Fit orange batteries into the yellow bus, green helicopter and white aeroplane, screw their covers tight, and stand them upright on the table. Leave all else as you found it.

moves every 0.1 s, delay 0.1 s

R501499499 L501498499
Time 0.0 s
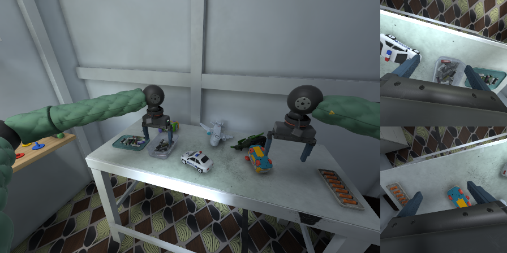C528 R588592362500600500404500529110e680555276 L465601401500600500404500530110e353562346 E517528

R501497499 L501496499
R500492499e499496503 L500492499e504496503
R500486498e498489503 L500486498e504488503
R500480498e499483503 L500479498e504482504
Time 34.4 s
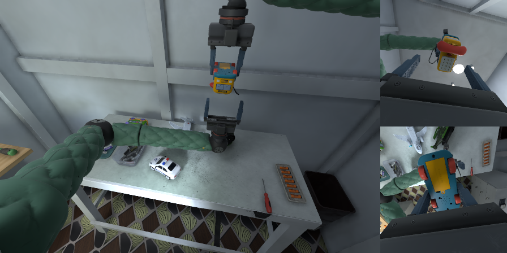C540 R529545367500600500599500484064e643504316 L534570371500400500401500516110e410603362 E509539

R499498499 L499498499
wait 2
R499499499 L498498500
R498499499
hold
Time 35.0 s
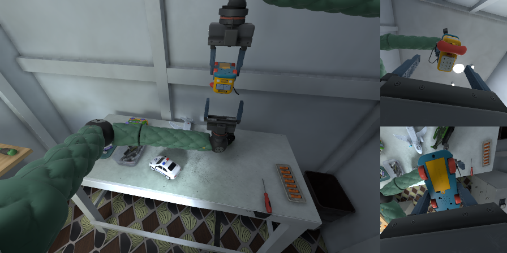C540 R529545367500600500599500484064e642504316 L533570372500400500401500516110e409603362 E509539

hold
hold
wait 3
R499510499502500499500
R499523499504501498500
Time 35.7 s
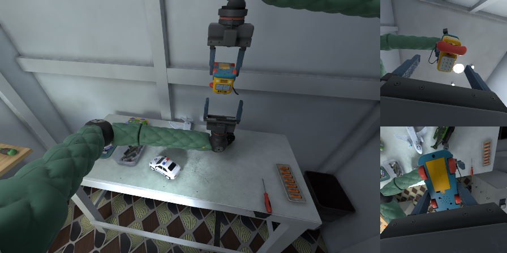C540 R528546367500600501599500484064e643505316 L533570372500400500401500516110e409603362 E509539

R500532499504501499500e503515505 L499499499
R501533499503500499500e503516505
R504531497e505517504
R506525496
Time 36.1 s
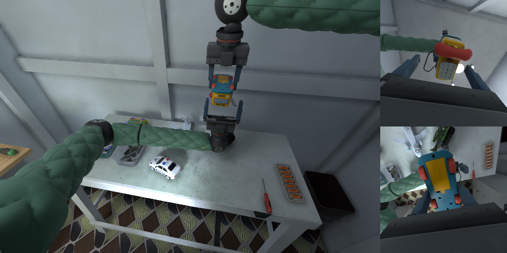C540 R529560367502600505599499483064e645510317 L533570372500400500401500516110e409603362 E509539

R508519496
R508515496
R504508497
hold
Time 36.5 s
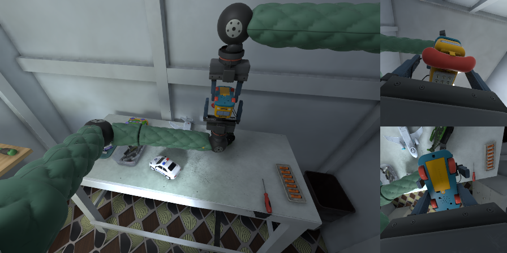C540 R532569366502600505599499483064e648514316 L533570372500400500401500516110e409603362 E509539

hold
hold
hold
L500498499500500500460
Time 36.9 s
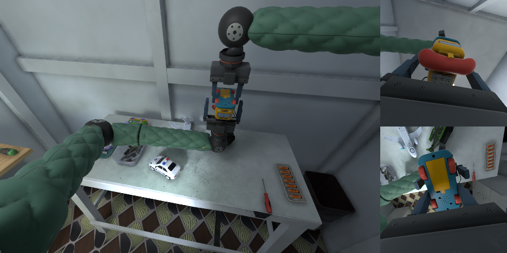C540 R532569366502600505599499483064e648514317 L533570372500400500401500516110e409603362 E509539

L500498499500500500460
L499499499500500500460
L499499499500500500460
L499499498500500500460
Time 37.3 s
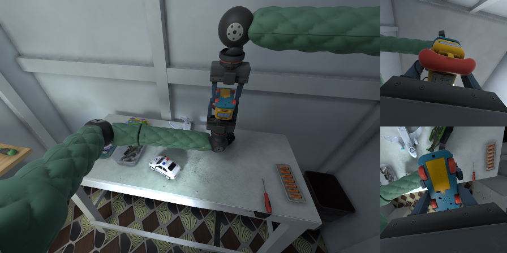C540 R532569366502600505599499483064e648514317 L533570372500400500401500516061e409603362 E509539

L499498498500500500460
L499498499500500500490
R500498499501500500500 L499498499501500500490
L499499499501500500490
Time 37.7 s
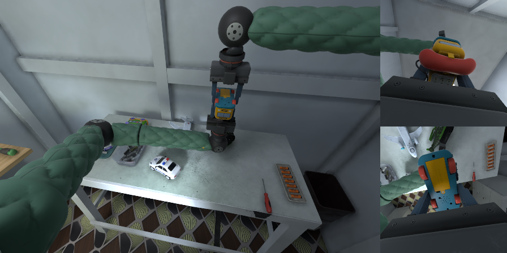C540 R532569366502600506599499483064e648514316 L533570372500400500401500516057e409603362 E509539

hold
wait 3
R500498499500500500522
hold
hold
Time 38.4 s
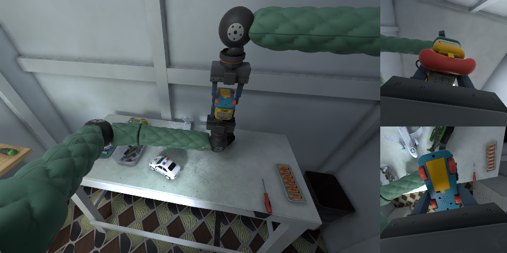C540 R532569366502600506599499484083e648515316 L533570372500400499401499516057e409603362 E509539

R499499498
hold
hold
hold
R499486498
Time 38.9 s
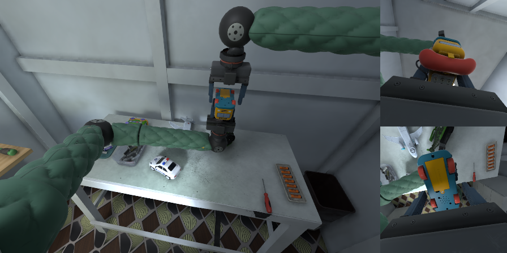C540 R532569366502600506599499483086e648515316 L533570372500400499401500516057e409603362 E509539

R499472497e496490499
R501462494501500499500e498484495
R506462490502500499460e503486491
R521482480506500499460e520497479
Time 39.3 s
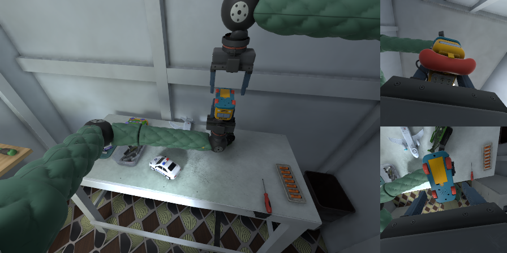C540 R534556364503600507599499483086e649508313 L533570372500400499401500516057e409603362 E509539

R537505472509500499460e537510467
R546520468511500498464e544519461
R544525471511500498500e541522462
R539534482511501498500e536528467 L500498499
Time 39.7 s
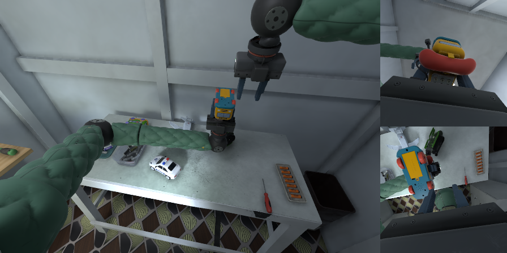C540 R551562352505597523599499483042e665513296 L533570372500400499401500516057e409603363 E509539

R534543494511501498500e530533473
R530549502511500498500e525536478
R529550505511500498500e522537479
R529550506511500498500e521537478
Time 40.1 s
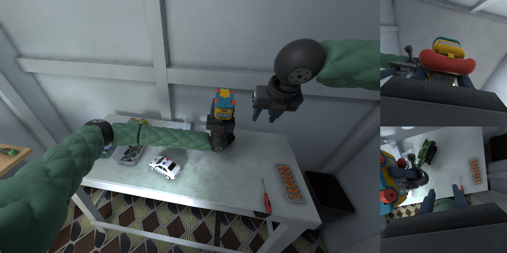C540 R565583352507592538598499483042e677527284 L533570372500400499401500516057e409603363 E509539

R529549505511500498500e521537476
R530549505511500498500e519537475
R529548505511500498500e515536476
R528551504513500498500e513538475
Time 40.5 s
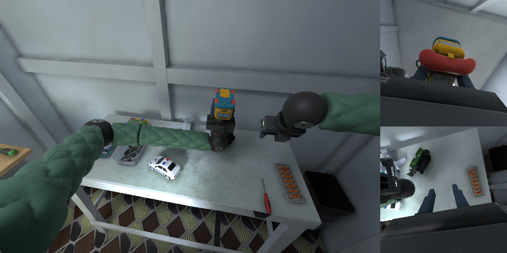C540 R578605355510584553598500483042e685541273 L533570372500400499401500516057e408603363 E509539

R526550502514500498500e512537474
R521549496516500497500e509537478
R516548490519501496500e507538481 Le505501500
R509544484521500496500
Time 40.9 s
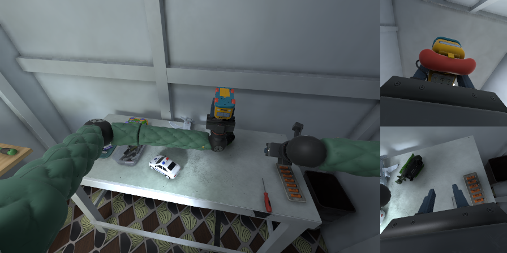C540 R588627354513569571598500482042e690557262 L533570372500400499401500516057e408603363 E509539

R502538480522500496500
R498535477523500496500
R496533474523500496500
R494531473524500495500e494541503
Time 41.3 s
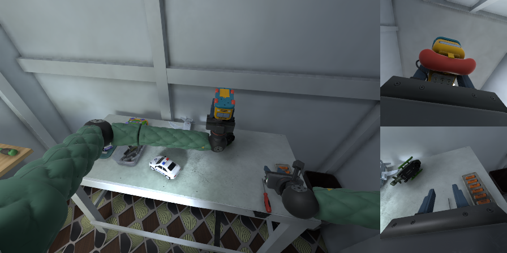C540 R589643345517543589598500482042e690575258 L533570373500400499401500516057e408603363 E509539

R493531472525500495500e490542509
R493533470526500495500e487546510
R494527473522499496500e487543503
R495521479517499497500e490537495
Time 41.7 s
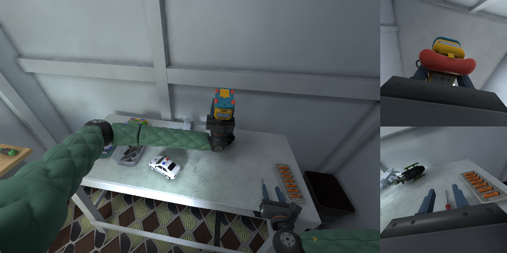C540 R586657332518509598598500482042e685593260 L533570373500400499401500516057e408603363 E509539

R497510488510500498500e495522494
R498502496
R498499499
hold
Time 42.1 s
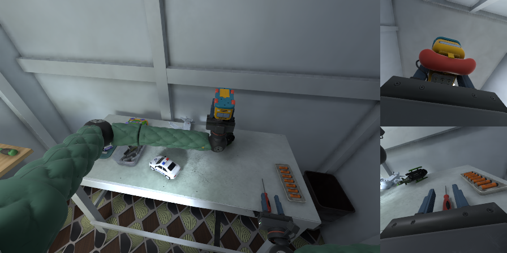C540 R586661330518500598598500482042e684600259 L533570373500400499401500516057e408603363 E509539

hold
hold
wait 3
R499509500
R499519500e496513498
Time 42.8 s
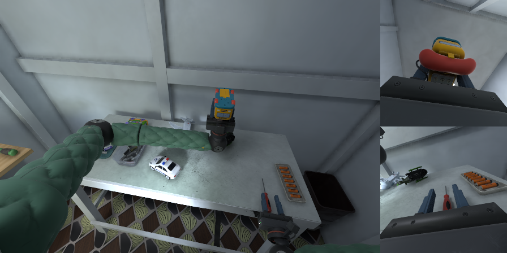C540 R586661330518500598598500482042e683600259 L533570373500400499401500516057e409603363 E509539

R500521499e496516493
R500515499e497512494
R499507499
hold
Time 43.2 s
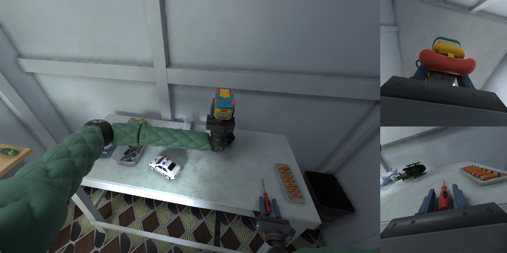C540 R586669330518500598598500482042e682606256 L533570373500400499401500516057e408603363 E509539

hold
R499499499500500500460
R499499499500500500460
R499499499500500500461
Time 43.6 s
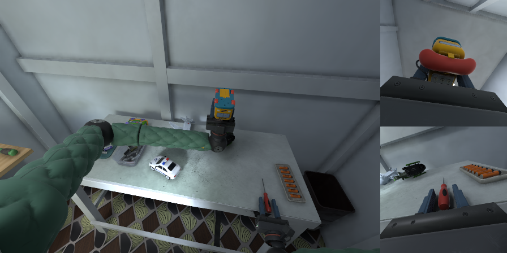C540 R586670330518500598598500482028e682606256 L533570373500400499401500516057e409603363 E509539

hold
hold
hold
R500486504
R501472509499500500500
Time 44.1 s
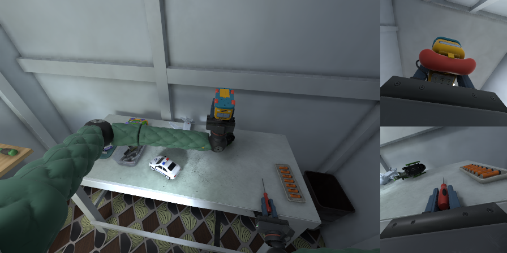C540 R586668330518500598598500482022e682605256 L533570373500400499401500516057e409603363 E509539

R502459516497500500500e511474499
R502452521493500501500e512468499
R504452526487500502500e513462496
R505455529481500503500e512458497
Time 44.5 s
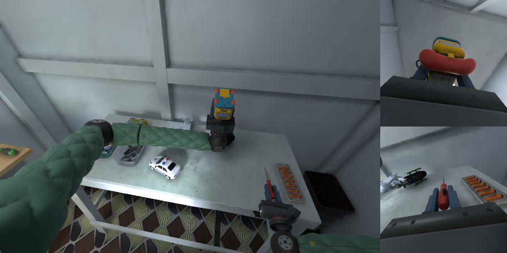C540 R588649339518512598598500482022e687592254 L533570373500400499401500516057e408603363 E509539

R504459529478500504500e510459500
R503464526478500504500e507462504
R503465525478501505500e504463509
R503465524479503508500
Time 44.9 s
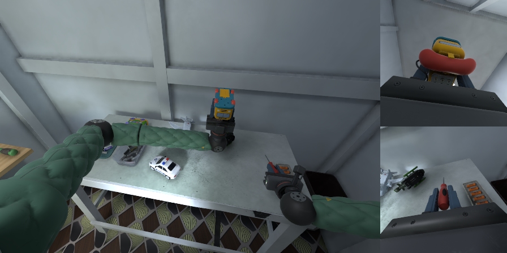C540 R590633352517543589598500481022e691575255 L533570373500400499401500516057e408603363 E509539

R501463522479506510500
R498458520481511514500
R494451519482517519500
R489448514485526525500e490474534
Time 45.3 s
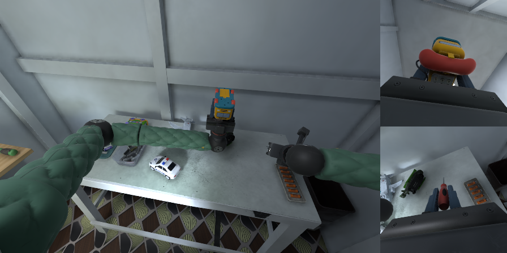C540 R590616361517569570593514465022e690562263 L533570372500400499401500516057e408603363 E509539

R485447509489534530500
R482449504493539531500
R481451501496542530500
R480454500498543528500e485489530
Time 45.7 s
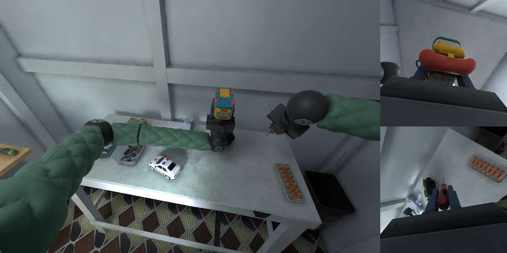C540 R583594364515584552547540421022e685554276 L533570372500400499401500516057e409603363 E509539

R480454499498545527500e484488531
R480453499498546526500e484488530
R480454500499546524500e482488530
R480453500499547522500e481485530
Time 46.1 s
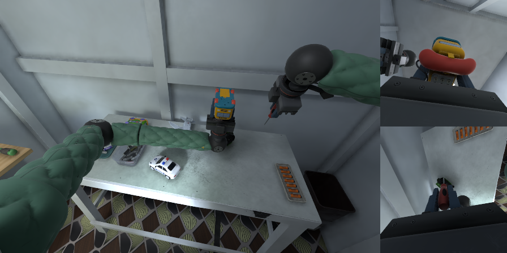C540 R575574364513591540470542415022e678548288 L533570372500400499401500516057e409603362 E509539

R480454499497547520500e480485530
R480453499497548519500e479484529
R480453499496550518500e479482527
R478455499496550518500e479480524
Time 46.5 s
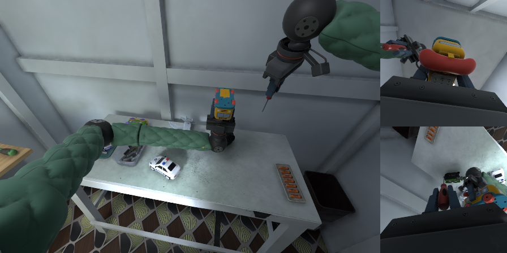C540 R567554364510596527411521459022e670539300 L533570372500400499401500516057e409603362 E509539

R476456500496549517500e479479522
R471463500496549514500e475479525
R465470501495548512500e472481527
R458475502494549510500e467478529
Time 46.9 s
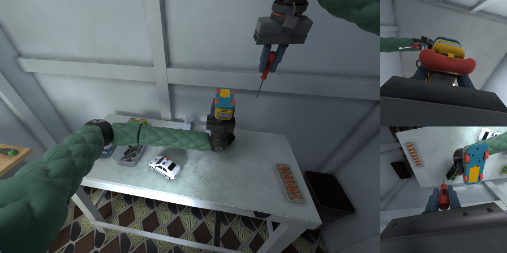C540 R555539365504599515404500529022e660528310 L533570372500400499401500516057e409603362 E509539

R456478503494549508500e464477528
R456482502494548506500e465478525
R455486502493549505500e465479523
R465497501494539503500e475482514
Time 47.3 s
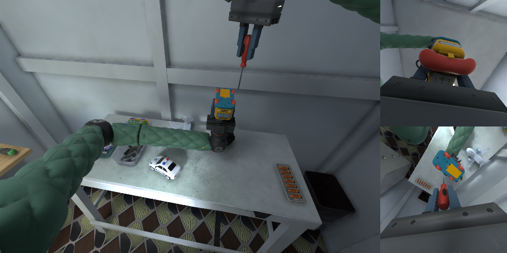C540 R537531366501600503447498585022e645517319 L533570372500400499401500516057e409603362 E509539

R480512500497522502500e490488503
R494516499499509501500e500495498
R500507498
hold
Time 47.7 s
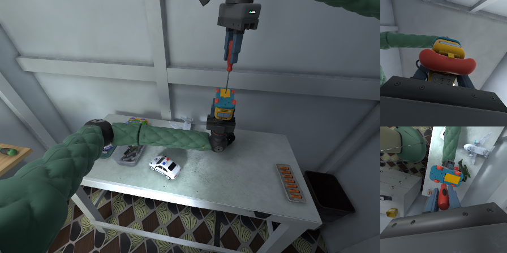C540 R531536366500600499467501594022e643511319 L533570372500400499401500516057e409603362 E509539

hold
hold
hold
hold
hold
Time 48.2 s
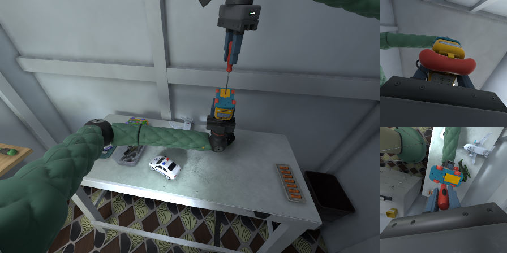C540 R531536366500600499466501594022e643512319 L533570372500400499401500516057e409603362 E509539

hold
R500501499501500500500e500500500
R500504499e501497498
R500504498e502496497
R500504498501499500500e502497497
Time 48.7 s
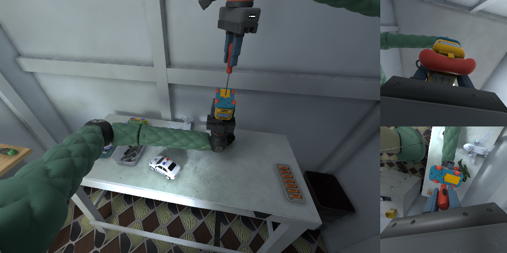C540 R532538366500600500466500594022e644509317 L533570372500400499401500516057e409603362 E509539

Re500500500
hold
hold
hold
hold
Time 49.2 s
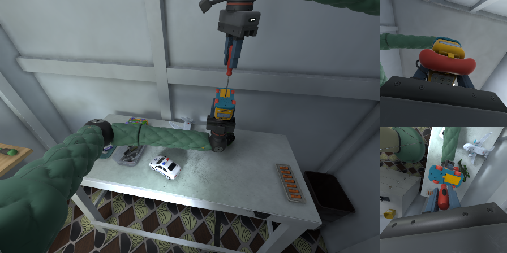C540 R532538366500600501466499594022e644508316 L533570372500400499401500516057e409603362 E509539

hold
hold
hold
R499498498
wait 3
R499504499500498501500
R499508499500492501500
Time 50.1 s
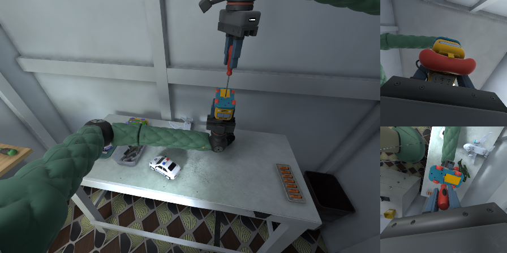C540 R532539366500600501465499594022e645509317 L533570372500400499401500516057e409603362 E509539

R500506498501473500500
R500503498501454499500e499521510
R500502498500446499500
R500501498500444499500
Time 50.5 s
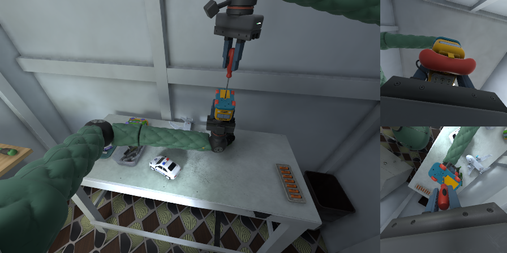C540 R532540366500600501420499560022e645515319 L533571372500400499401500516057e409603362 E509539

R500502498500443500500e498523510
R500502498500443499500
R500502499500443499500
R499502499500443499500
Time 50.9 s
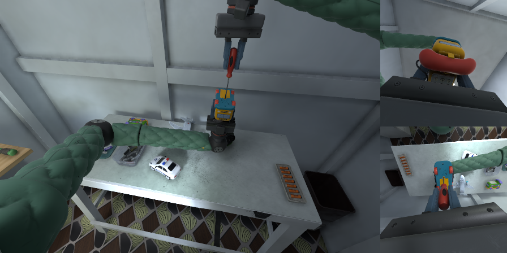C540 R533540366499600501402500481022e644522322 L533571372500400499401500516057e409603362 E509539

R499502499500443499500
R500502499500444500500e496523509
R500502499500443500500 L500496499499500500500
R500502499500443500500
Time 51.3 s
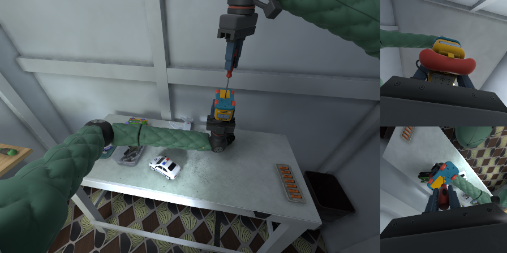C540 R533540366499600501449501414022e643530326 L533571372500400499401500516057e410603362 E509539

R499502499500444499500e494522509
R498502500500443499500 L499495499
R498502500500442499500
R498502499500443500500e495521507
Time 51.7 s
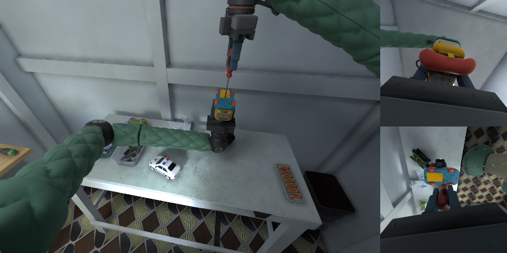C540 R533540367500600501529501404022e640537329 L533571372500400499401500516057e409603362 E509539

R499502499500443500500
R499502499500444499500e497512504
R498502499500443499500e497507503
R498501499501443499500e498505502
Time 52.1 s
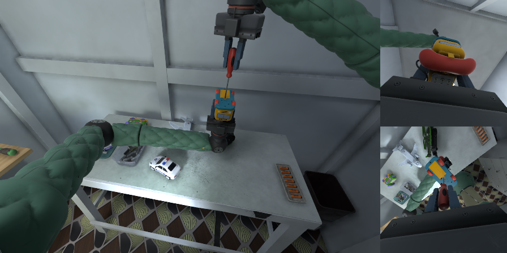C540 R533540367499600501591501459022e639540330 L533571372500400499401500516057e409603362 E509539

R498502499501444499500e498506502
R498502499500443499500e498506502
R498502499500446499500e498505502
R499502498501464500500
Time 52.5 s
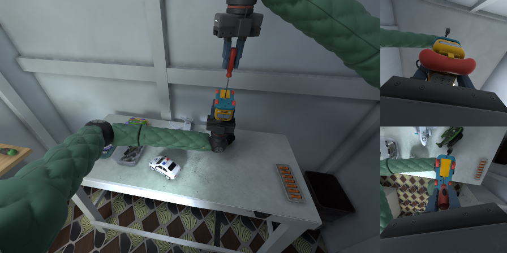C540 R532540367499600501592500538022e638540331 L533571372500400499401500516057e409603362 E509539

R499502498
hold
R499502499500499499500
hold
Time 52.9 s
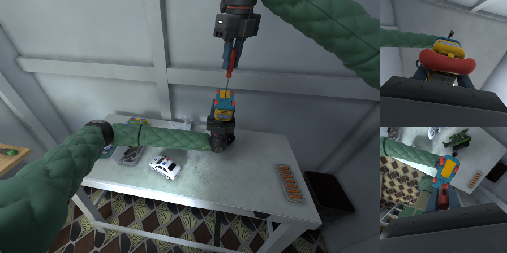C540 R532540367499600501587500549022e638541331 L533571372500400499401500516057e409603362 E509539

R499502499500500500500
R499501499
R499497499e501498499
R499493498500502500500e503487496
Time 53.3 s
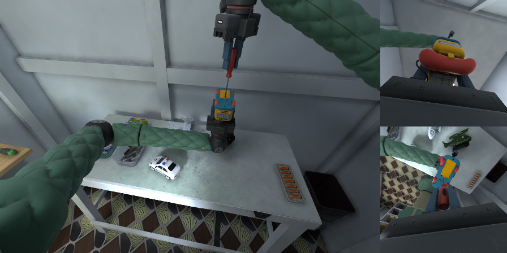C540 R532540367499600501587500549022e638539330 L533571372500400499401500516057e409603362 E509539

R500494498500516500500e506479492
R500496498500532500500e506481492
R500497499500541500500
R500498500500548501500
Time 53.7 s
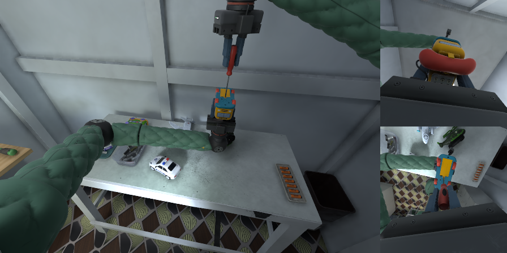C540 R532538367500600501599500511022e641530327 L533570372500400500401500516057e409603362 E509539

R501498499500552501500e505490494
R501499498500555500500
R500498497500556500500e503486494
R499498498500556501500
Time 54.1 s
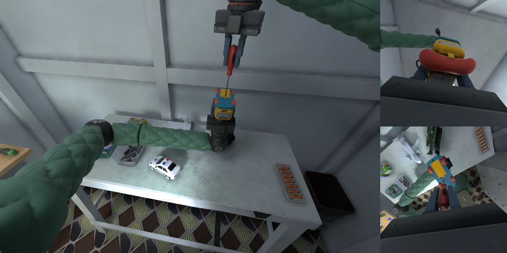C540 R533539367500600501577501436022e643524323 L533570372500400500401500516057e409603362 E509539

R500498498500556501500e503486493
R500499498499556501500
R500498498500555501500e501487494
R499498498500555500500
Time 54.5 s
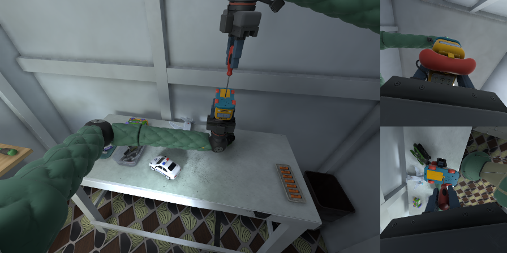C540 R533539367499600501505501400022e645516319 L533570372500400500401500516057e409603362 E509539

R499498497499556500500e500483493
R498498497500557501500
R498498498500557501500
R498498498500556501500e498485494
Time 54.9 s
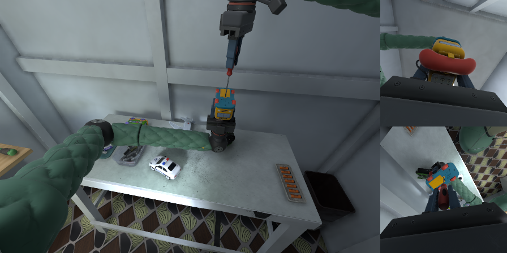C540 R533538366499600501429500430022e645508316 L533570372500400500401500516057e409603362 E509539

R499498498500555501500
R499498498500557501500e497482493
R498499499499557501500
R498498499499557501500e494482494
